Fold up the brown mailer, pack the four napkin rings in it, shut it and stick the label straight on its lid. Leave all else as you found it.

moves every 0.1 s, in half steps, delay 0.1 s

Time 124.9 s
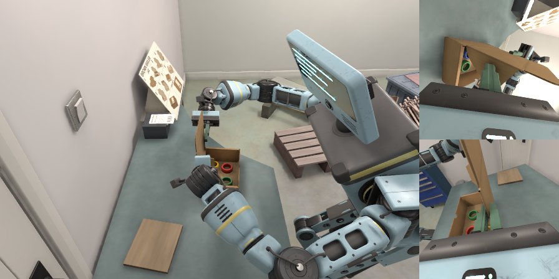C538 R492679472493531405400503509006e565673556 L491675431497557582498418557000e545664333

R514502495504506530500 L522510500498496500500
R521502494505506537500 L526514498498496500500
R521504494505506537500 L524516498498496500500
R521506494505504537500 L520518498498496498500
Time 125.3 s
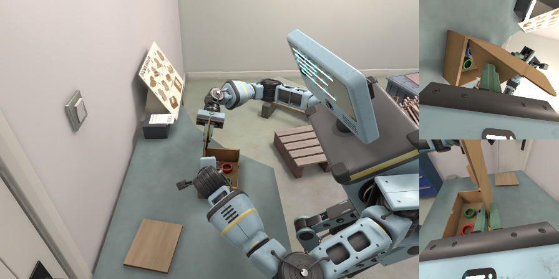C538 R496680471483532407403478510006e571674561 L496677430494558581496419558000e547664328

R521508494505502537500 L516518497498494498500
R521510494505500537500 L514518495498494500500
R521514494505500537500 L514520495498494500500
R521516494507500539500 L512522495498494500500
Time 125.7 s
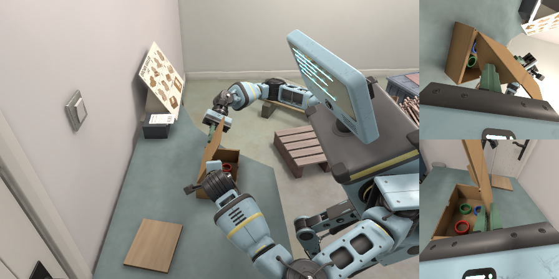C538 R500681470475531408411455509006e575675564 L499681429492559580494420559000e549665326

R521516494507500539500 L510522497498494500500
R519518493507498537500e523504512 L510522497498494500500
R518520495507498535500 L508518497498494500500
R514518495506498529500 L503496492498490500500
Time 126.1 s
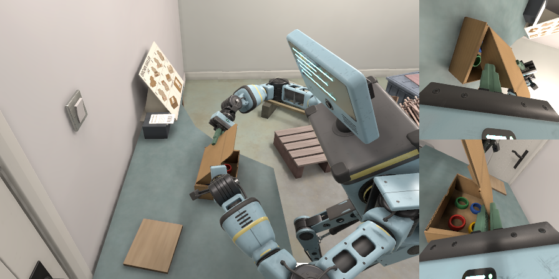C538 R503684469466527410427432507006e581677567 L502686428488561579491421560000e551666323

R512516497506498521500 L501468488496488500500
L497434482496486500500
R502506498502498504500 L495410484496482500500
L512418503494486500500e500436504
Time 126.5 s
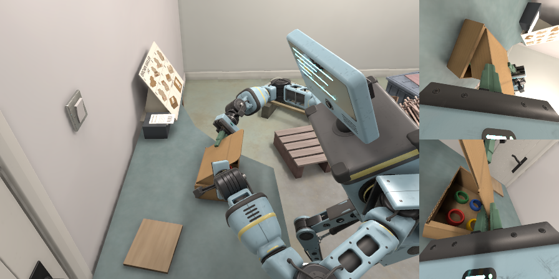C538 R506686469463525410436423505006e584678568 L502676425481563576485422561000e552661320

L534438533496492500500
L550456556
L557472567
L551496564
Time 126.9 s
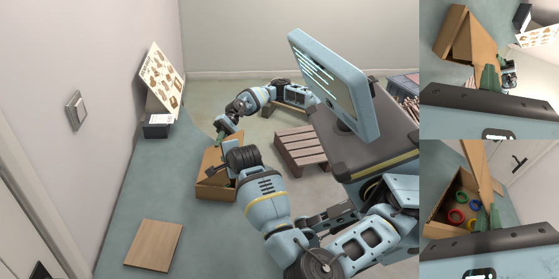C538 R506686469463525410436423505006e584678568 L512663435477564573481423561000e550648325

L542522555
L537544537
L536554521e496512506
L521564512e498518498
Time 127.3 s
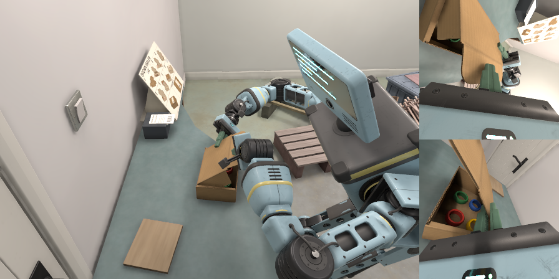C538 R506687469464525410437422504006e584679568 L520670444476564573481423561000e548649329

L503572510e494534504
L478572504e494540504
R498494494 L464574497
R504500494500502506500 L468556493
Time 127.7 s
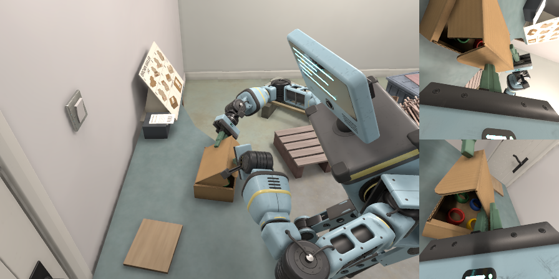C538 R505687469463525411437422504006e584678568 L518684444477564573481423561000e547656329

R512508495502498520500 L486538495
R516514495504496528500 L500526496
R514520495504496530500 L504524496500498500500
R512522495506498531500 L508518495
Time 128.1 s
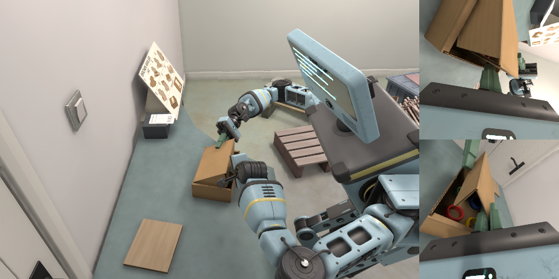C538 R507689469458521412451413502006e586680569 L517690444478565573481424562000e547659329

R512522495506498529500 L510512495
R510514497505496518500 L506506496
hold
hold
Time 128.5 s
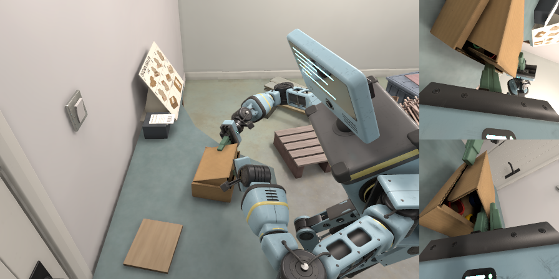C538 R508691469455516412465406501006e590684569 L520693443478565573480424562000e548661328

hold
L513468491
L527440484e512462481
R504504498 L513430487
L488440499
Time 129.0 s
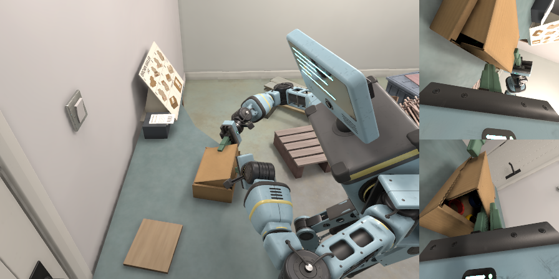C538 R508692468456517412465406500006e589685569 L523685441477564573481423561000e549655325

L457470513
L440502519
L446520518
L463524513
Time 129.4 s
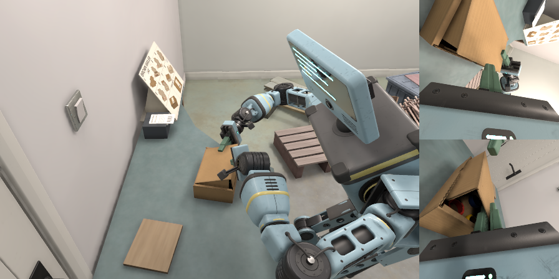C538 R509692468456517412466406500006e589685569 L516680443477564573481423561000e547654329

L481518507
R498500500500500500510
R498498500 L500502500
R498494504500500502508
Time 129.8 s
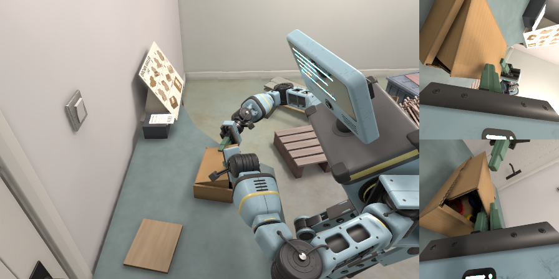C538 R508692468456517412465406499010e589685569 L511683445477564573481423561000e545657332

R508490521
R519488542500500500500
R526488552 L502506500
R528486556 L504512498
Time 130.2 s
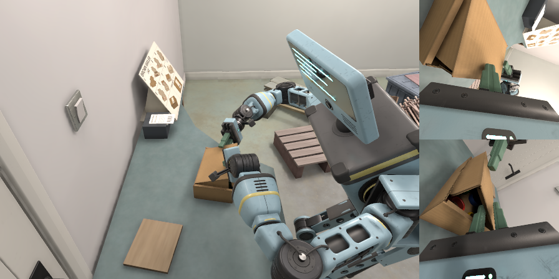C538 R510690473456517412466406499018e594683571 L511683445477564573481423561000e546657332

R527486558 L508520499
R525484558 L510524501
R526482556e547444520 L510526501e502504496
R524482552 L512526501
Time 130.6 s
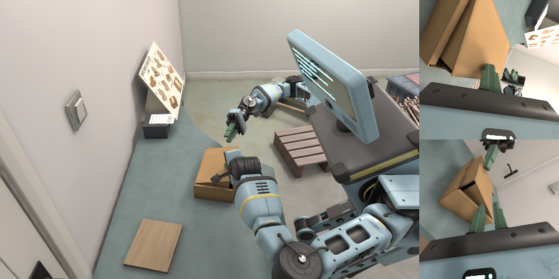C538 R517687487456517412466406499018e608673577 L512687445477564573481423561000e546658331

R513488533 L510526501
L510528503
L508526503
R500500500 L510524503
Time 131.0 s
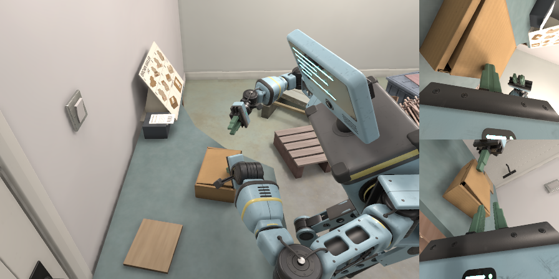C538 R519685493456517412466406499018e611667578 L514692445477564573481423561000e546660331

L506516502
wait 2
L500504500
L500504498
L500504496 B499498500
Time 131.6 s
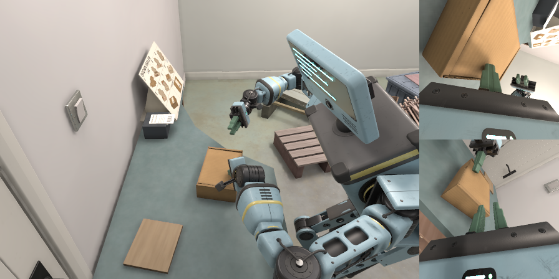C538 R520685493456517412466406499018e611667578 L515695446477564573481423561000e546662330

L499504492 B499496500
L497504490 B499495500
L497504488 B498494500
L495504484 B498492500
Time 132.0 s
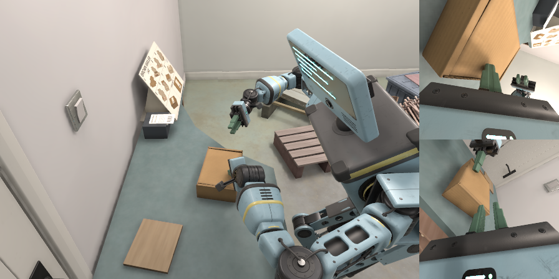C538 R520685495456517412466406499018e612667580 L515695446477564573481423561000e548662331

L495504482 B498490500
L494504479 B497490500
L492504477 B497489500
L492504475 B497488500
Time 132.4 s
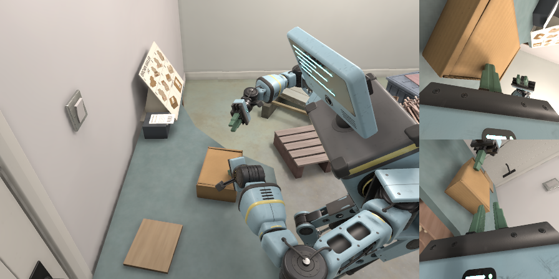C538 R521685499456517412466406499018e613667584 L515695446477564573481423561000e551662332

L492504473 B497487500
L490504471 B496486500
L490504469 B496485501
L490504469e516496477 B496485501
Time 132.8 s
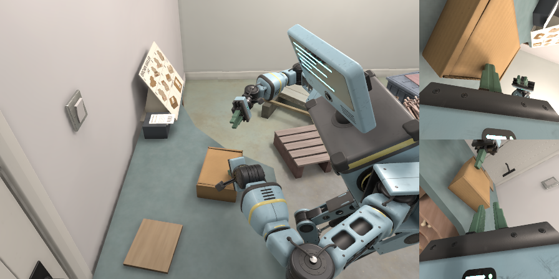C538 R523685504456517412466406499018e614667589 L515695446477564573481423561000e554663333

L490504469 B496484500
L489504467 B496484500
L489504467 B496484500
L489504467 B496484500
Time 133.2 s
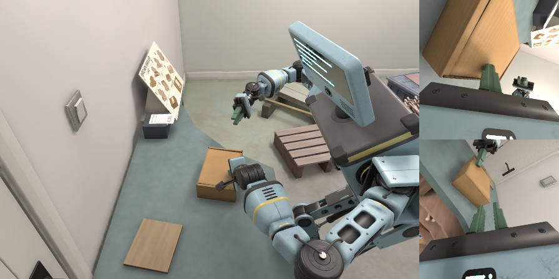C538 R525685512456517412466406499018e616667597 L515695445477564573481423561000e561663336

L489504467 B496484500
L488504469 B495485500
L490504471 B496485500
L490504471 B496485500
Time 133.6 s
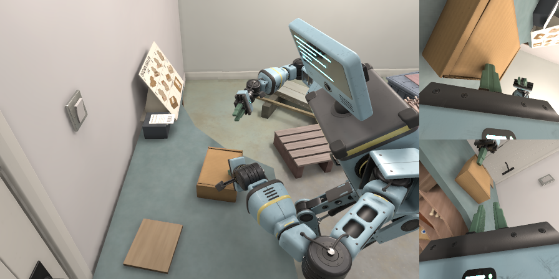C538 R527685519456517412466406499018e618667604 L515695445477564573481423561000e566664339

L490506473 B496486500
L492504473 B496487500
L494504475 B497488500
L494504477 B498489500
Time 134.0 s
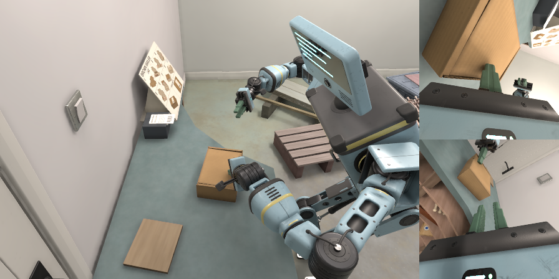C538 R528685525456517412466406499018e619667610 L515695446476564573481423561000e571664341

L494504479 B498490500
L493504483 B497492500
L493504485 B498493500
L495504488 B498494500
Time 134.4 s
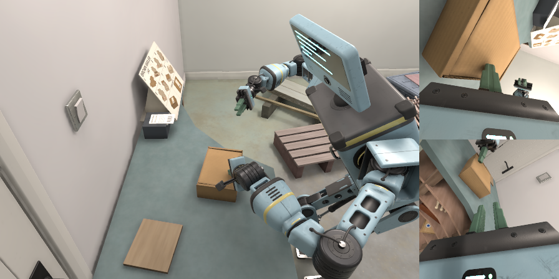C538 R529685529456517412466406499018e620667614 L516695446477564573481423561000e574665344

L495506490 B499495500
L497504492 B499497500
B500498500
hold
